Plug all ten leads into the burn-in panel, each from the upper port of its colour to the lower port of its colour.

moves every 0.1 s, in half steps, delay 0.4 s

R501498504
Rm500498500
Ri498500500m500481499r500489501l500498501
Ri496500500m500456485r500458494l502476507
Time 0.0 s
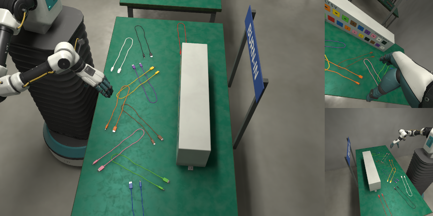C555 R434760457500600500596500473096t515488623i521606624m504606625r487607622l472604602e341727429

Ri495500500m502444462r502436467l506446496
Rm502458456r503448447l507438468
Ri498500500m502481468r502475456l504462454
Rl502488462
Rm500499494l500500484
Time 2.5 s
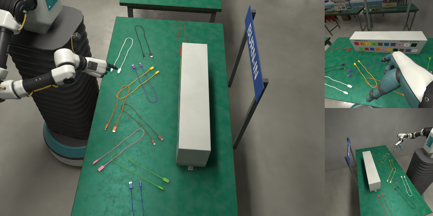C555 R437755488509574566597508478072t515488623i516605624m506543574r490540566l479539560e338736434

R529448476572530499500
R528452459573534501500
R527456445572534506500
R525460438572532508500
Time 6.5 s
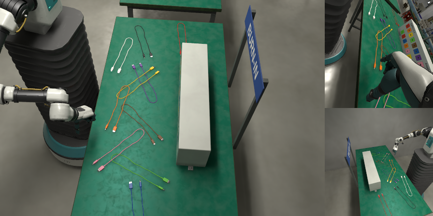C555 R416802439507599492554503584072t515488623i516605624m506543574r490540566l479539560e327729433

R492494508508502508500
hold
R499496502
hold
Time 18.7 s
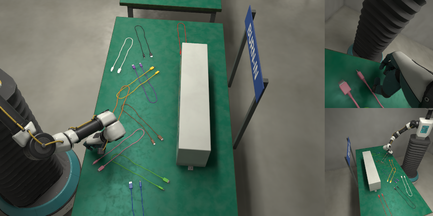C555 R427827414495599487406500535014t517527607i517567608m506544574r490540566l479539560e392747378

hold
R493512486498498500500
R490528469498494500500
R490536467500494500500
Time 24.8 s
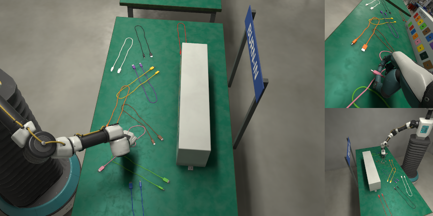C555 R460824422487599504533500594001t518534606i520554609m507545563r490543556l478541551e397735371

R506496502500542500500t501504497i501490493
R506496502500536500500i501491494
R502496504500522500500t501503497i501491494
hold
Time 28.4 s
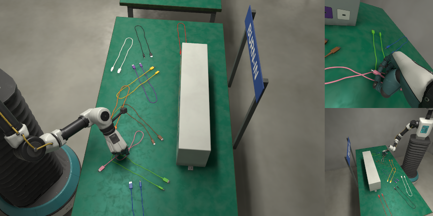C555 R461822414512599507552500415001t519534606i519554608m507545562r490543556l478541551e377761384

R475494476500540500500
R477494479498538500500
R481496483498530502500
R485496487500522502500
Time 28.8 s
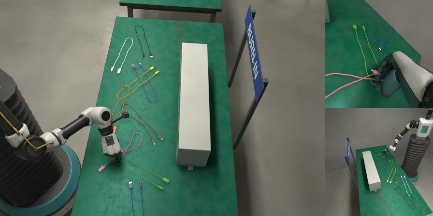C555 R456822409513599504527500404001t519534606i519554608m507545562r490543556l478541551e378761385

R490496493500512500500
hold
R498498502
hold
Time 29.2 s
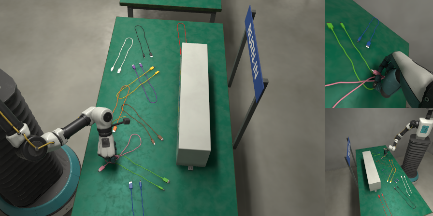C555 R451822404514599500501500400001t519534606i519554608m507545562r490543556l478541551e379760384

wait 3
B503500500
B509501500
B515503500
B521504500
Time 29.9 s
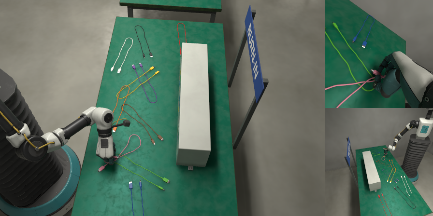C555 R450822403514599499496500400001t519534606i519554608m507545562r490543556l478541551e379760384

B527505500
B533505500
B538506500
B542507500
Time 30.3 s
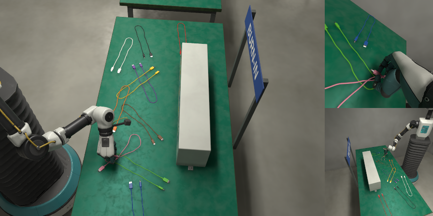C555 R452822405514599499496500400001t519534606i519554608m507545562r490543556l478541551e381760387

B545507500
B547508500
B550508500
B552509500
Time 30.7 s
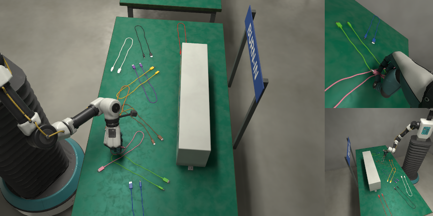C555 R458822418514599499496500400001t519534606i519554608m507545562r490543556l478541551e387760399

B553509500
B554509500
Rt498503497 B553508500
B552508500
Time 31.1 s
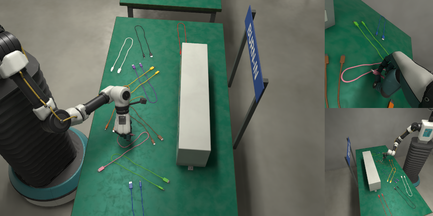C555 R467822434513599499496500400001t519534606i519554608m507545562r490543556l478541551e397760417

B549508500
B545508500
B542507500
B539506500
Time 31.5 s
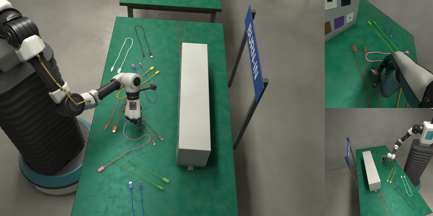C555 R479822457514599499496500400001t518534606i519554608m507545562r490543556l478541551e408760437

B534505499
B529505500
B523504500
B517503500
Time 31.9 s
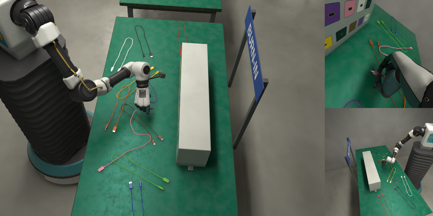C555 R489822475513599499496499400001t517534606i519554608m507545562r490543556l478541551e418760455

B510501500
B504501500
hold
hold
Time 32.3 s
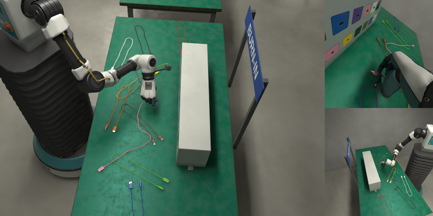C555 R495822485513599499496499400001t517534606i519555608m507545562r490543556l478541551e424760467

hold
hold
hold
hold
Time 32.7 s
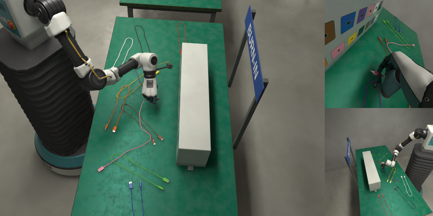C555 R497822489513599499496500400001t517534606i519555608m507545562r490543556l478541551e426760469

hold
hold
hold
Rt501503498
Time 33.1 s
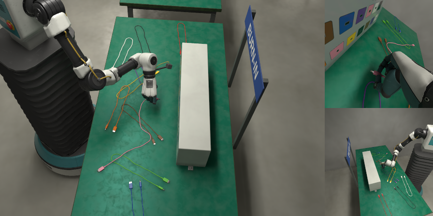C555 R496822488514599499496500400001t517534606i519555608m507545562r490543556l478541551e425760469

hold
R504498500
R508498500500498500500
R508498500
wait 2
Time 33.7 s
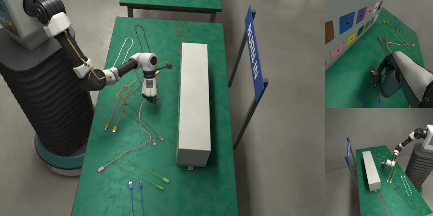C555 R496822488514599499496500400001t517534606i519554608m507545562r490543556l478541551e426760469

hold
hold
R524496499500500498500
R554496497500498494500
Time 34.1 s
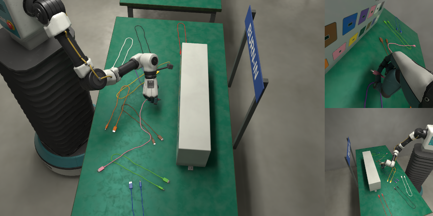C555 R498822488513599499496500400001t518534607i519554608m507545562r490543556l478541551e426760470

R580496497499498490500
R586496497499496488500t500504497
R574494499t501506496i502489493
R552494499500498494500t500508495i502487492
R532496500t501509494i503486491
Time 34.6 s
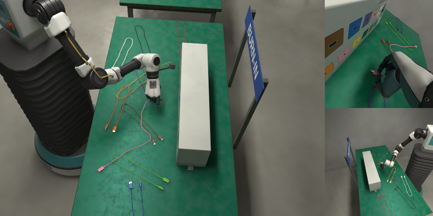C555 R503822488515599500497500400001t518534607i519554608m507545562r490543556l478541551e428759472

R522496499i503487492
R514496501498502498500t500504497i502491495
R508496502498504498500
R504496504500510500500i501490494
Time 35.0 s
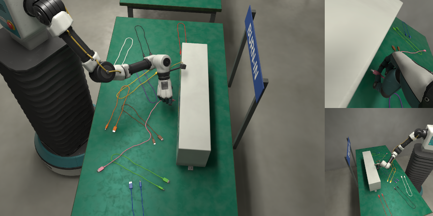C555 R518822487520598500499500400001t518534607i519554608m507545562r490543556l478541551e435759481

R505494508500514500500t500506496i498488492
R505496508500506494500t501507495i497487490
R506496506499496490500t502509495i498486489
R502496502500494494500t503510494i502484488
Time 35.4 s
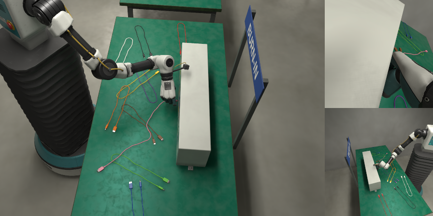C555 R521822486521598499497499400001t518534606i523555609m507545562r490543556l478541551e437759485

R500494502500498502500t502512493i503483488
Ri504483488
hold
hold
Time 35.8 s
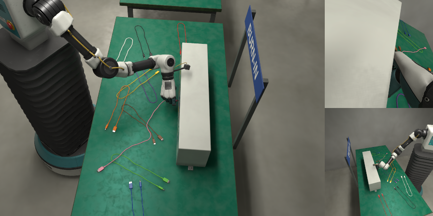C555 R522822487524597498493499400001t517534606i519555609m507545562r490543556l478541551e438759487

R502494502500504502500t502520487i505478483m500500501r500500501
R504494502500508502500t503523483i507476478
R506494502500504496500t503526482i507473477
R506494500500496492500t503526481
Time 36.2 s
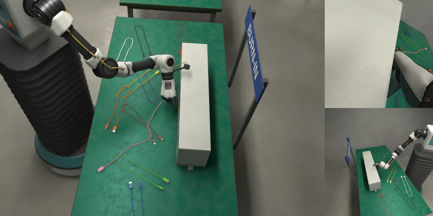C555 R522822487523597498494499400001t518534607i519554608m507545562r490543556l478541551e438759487

R508492498500494496500m500500499r500500499
R508490498500496502500
R508490500500502502500
R506492502500506498500
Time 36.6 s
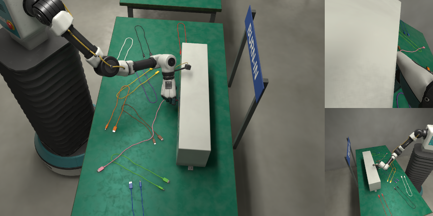C555 R523822487522597497490499400000t518534607i519554608m507545563r490543556l478541551e439758489

R506492502i507472475
hold
hold
R506488500500500504500
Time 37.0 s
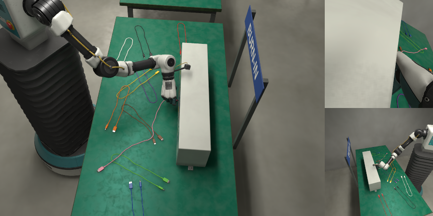C555 R523822487523597498493500400000t518535606i519554609m507545562r490543556l478541551e439758488

R506484500499502510500
R508486502500506504500
R508490502498510496500
R506494502499506486500
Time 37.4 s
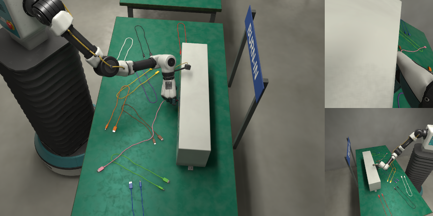C555 R523822487523597498491500400000t518535606i519554609m507545562r490543556l478541551e439758489

R506494500497498480500
R508494498499492486500
R508490497500490496500
R510488499500494506500
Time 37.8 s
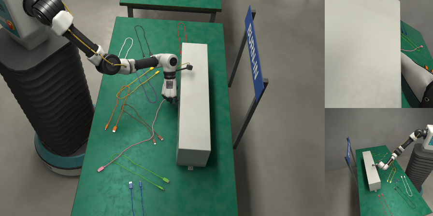C555 R523822487520598497487499401000t517535606i519554609m507545562r490543556l478541551e441757492

R510486501501500512500
R510488503500504506500
R508490502500504496500
hold
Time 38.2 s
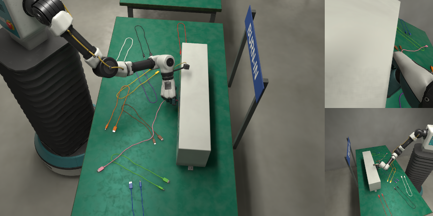C555 R523822487527596497491500400000t517535606i519554609m507545562r490543556l478541551e438759488

R508490502500502496500
hold
hold
R508486502500500504500
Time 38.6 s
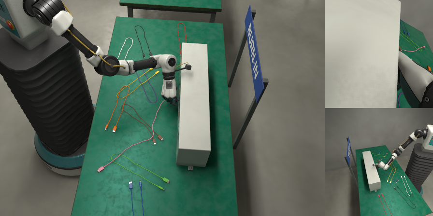C555 R523822487524597497489500401000t517536606i519554609m507545562r490543556l478541551e439758490

R508484502501500510500
R508484504502504504500
R508488504498508494500
R508490504497504484500
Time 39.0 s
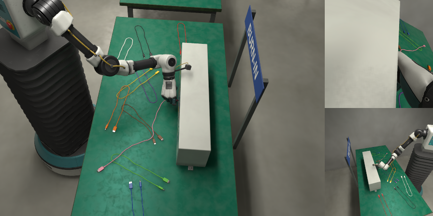C555 R523822487524597497488500401000t516536606i519554609m507545562r490543556l478541551e439758490

R508492504497498482500
R508492500499490488500
R510490501500488496500t506524483i508472474
R510486501500492506500
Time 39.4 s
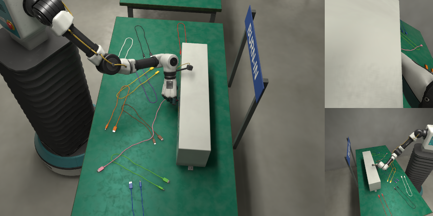C555 R523822487522597496484499401000t516536606i519554609m507545562r490543556l478541551e441757492

R510484503501500510500
R510486505502504504500
R510488505500504496500
R510488505498502494500
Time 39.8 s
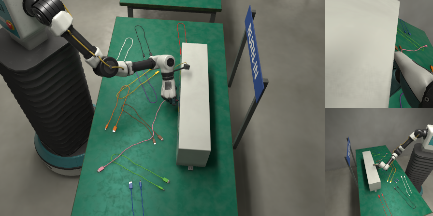C555 R524822487527596497490500401000t516536606i519554609m507545562r490543556l478541551e438759489

hold
hold
R502488498500488502500
R496488496502478506500t505519488i506477481
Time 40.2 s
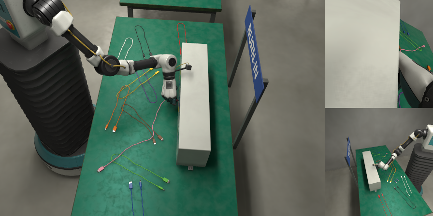C555 R524822487523597497488500401000t516536606i519554609m507545562r490543556l478541551e440758490

R494488496502480506500t501507497i502491495
Rt499499500i500501500
Rt499497499i499504500
Rt500496499i499505499
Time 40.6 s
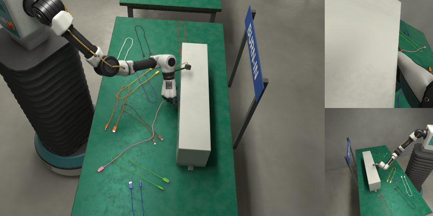C555 R523822487523597498492499400000t517536606i519554609m507545562r490543556l478541551e439758490

Rt501494501i499508498m500499505r500498504l500500503
Rt501498501i499506499m500499506r500499504l500499503
Rt501501500i500503499m500501507r500498507l501498506
R496498500500500502500m500500506l500499503
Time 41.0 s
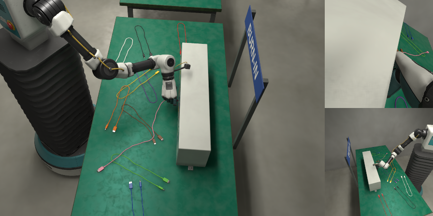C555 R523821486521598500499500400002t516534606i519557610m507545562r490543556l478541551e438758485

R482502505499502510500i500499500m499500505r500500504
R469506508501506516500m499499504r500500502l500500502
R473504508501504514500r500500502
R488500503500502506500
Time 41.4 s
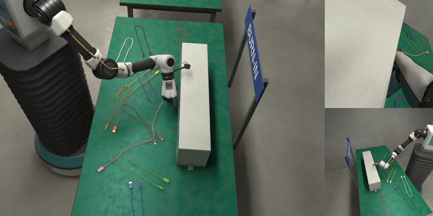C555 R523821486521598500499500400008t517531607i518563608m507545569r490541561l478540555e438758485

Rm500500501r500500502l500500502
Rt500504500i501495500l501499502
hold
Rt500504500i501495500
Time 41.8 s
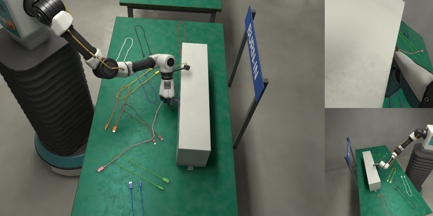C555 R519822487513599500496500400007t518532606i518563608m506544573r490541565l478540558e438758486

Ri500495500
Ri500495500
Rt500501500i500495500
Rt500500499i500497498
